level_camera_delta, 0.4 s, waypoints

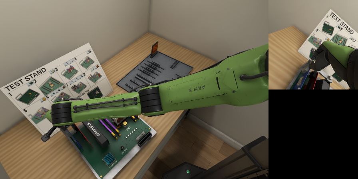R -316 618 297, -1 100 0, -80 0 60, 8, tips 15 31 125, 16 62 126, 6 45 70, -10 41 63. Base. Camera 730, 0 78 63, 100 0 0

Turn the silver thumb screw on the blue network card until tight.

R500500500500500500492t491510499i509490499m500500499r500500500 B500500500
